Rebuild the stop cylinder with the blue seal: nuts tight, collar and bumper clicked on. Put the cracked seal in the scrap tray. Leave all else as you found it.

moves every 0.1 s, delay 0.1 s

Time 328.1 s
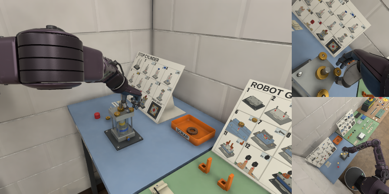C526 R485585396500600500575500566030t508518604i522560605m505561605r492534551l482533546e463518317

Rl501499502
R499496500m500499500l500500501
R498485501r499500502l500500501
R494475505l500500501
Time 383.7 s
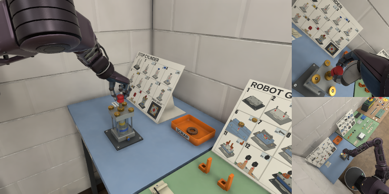C526 R475573398500600500583500555021t512521604i520555605m505555605r492535548l482534543e461503322

R503500502491500513500
R505500504490500516500
R504501505491500515500
R503503503493500512500
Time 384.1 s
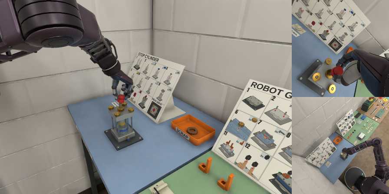C526 R476574399484598490582519554021t512521604i520555605m505555605r492535548l482534543e461502326

R501503502494500508500
R499502500
R497501500
R496500498502500498500
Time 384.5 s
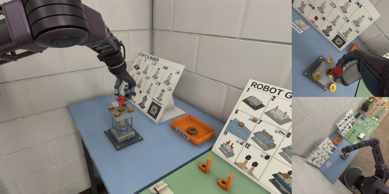C526 R476575399474595483579531553021t512521604i520555605m505555605r492535548l482534543e462502330

R495500497503500495500
R495500497506500490500
R494501498508500487500e500506485
R494502498510500485500e501513482
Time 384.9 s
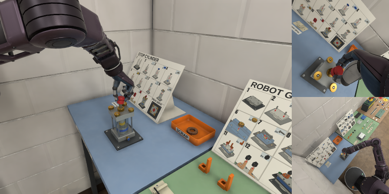C526 R475575398483598489582520554021t512521604i520555605m506555605r492535548l482534543e461502328

R495502498510500484500e501514484
R497502499507500489500e501510490
hold
hold
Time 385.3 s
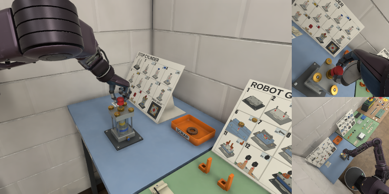C526 R475576398500600500583500555021t512521604i520555605m506555605r492535548l482534543e462507322

hold
hold
R499502500t502519494i498492497m499491496r500501499l500501500
R499506501t503520494i498491498m499490496
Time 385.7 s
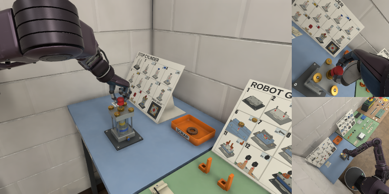C526 R475576398500600500583500555021t512521604i520555605m505555605r492535547l482534543e462507322

R499509501
R499508501i499491497
R498505500
R499504500
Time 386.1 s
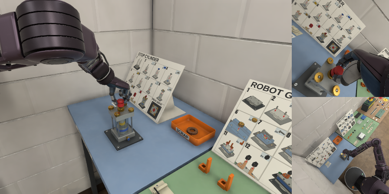C526 R474578398500600500583500555020t513521604i520555605m505554605r492536547l482535543e462508322

hold
hold
R499500500
R499497500t501520494
R499494500
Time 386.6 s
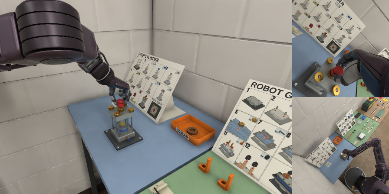C526 R474578398500600500583500555020t513521604i520555605m505554605r492536547l482535543e462508322

R499491501
R499489501
R499489501
R499493500
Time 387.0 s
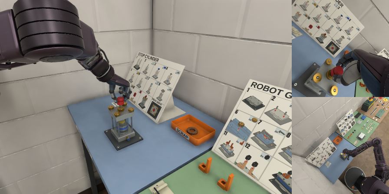C526 R475575398500600500583500555020t513521604i520555605m505555605r492536547l482535543e462507322

hold
hold
R499501500
R499504500
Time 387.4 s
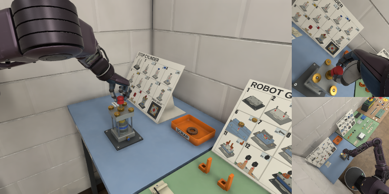C526 R475575398500600500583500555020t513521604i520555605m505555605r492536547l482535543e462507321

R498507500
R498509501
R499509501
R499507501
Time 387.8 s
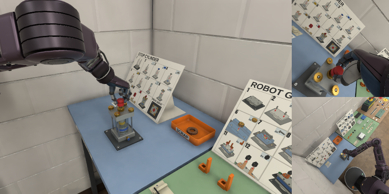C526 R474578398500600500583500555020t513522604i520555605m505555605r492536547l482535543e462508322

R499505500
Rt500520494i499491498
hold
hold
R499500500
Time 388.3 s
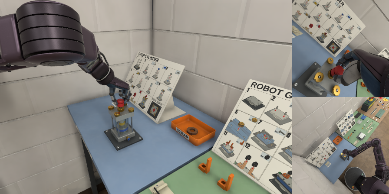C526 R474578398500600500583500555020t512522604i521554605m505555605r492536547l482535543e463509322

R499496500
R500493500e498493499
R499490500
hold
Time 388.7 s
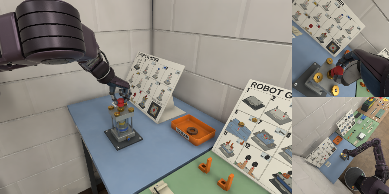C526 R475577398500600500583500555020t512522604i521554605m505555605r492536547l482535543e462508322

R499495500
hold
hold
hold
R499504500
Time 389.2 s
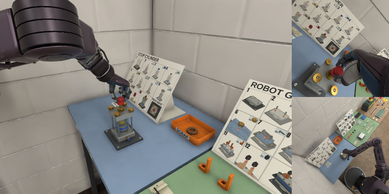C526 R474576398500600500583500555020t511522604i521554605m505555605r492536547l482535543e462507322

R499508500
R499508500t503520494
hold
hold
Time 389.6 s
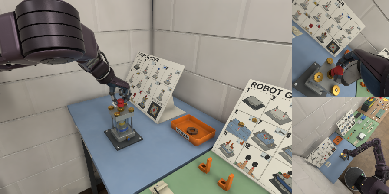C526 R474578398500600500583500555020t511522604i521554605m505555605r492536547l482535543e462508322

Rt502515496i498493498m500493497
Rt500505499i499498499m500497499
Rt500499500i500501500m500501500
Rt500497500i501503500m500503500
Rt500495500i501505500m500505500
Rt500488500i500514500m500514500r500500503l501498502
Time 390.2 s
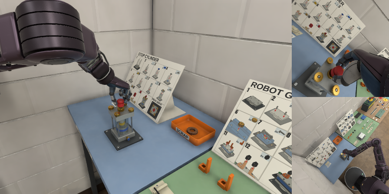C526 R474578398500600500583500555024t512519604i521556605m505557605r492536547l482535543e462508322

Rt500490500i499512500m500511500r500499503l500499502
Rt501494500i499508500r500498506l500498505
R498499501t501499500i499502500r500500504l500499504
Rr500500503l500500502
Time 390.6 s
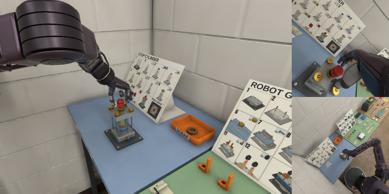C526 R475578398500600500583500555046t512509604i521569605m505568605r492535550l482534545e462508322

Rr500500502l501500501
Rl500500501
R499498501r500500502
R499490501l500500502
R498480500r500500501
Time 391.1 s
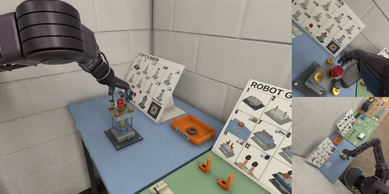C526 R474578398500600500583500555046t513510605i520569605m505569605r492534555l482533549e462508322

R495468494
R491461486e489479479
R486461476e485480470
R482467471
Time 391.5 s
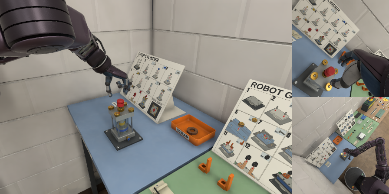C526 R473565394500600500583500555046t513510605i520569605m505569605r492534555l482533550e460503318

R483477473
R488484480
R493492490
R497497497
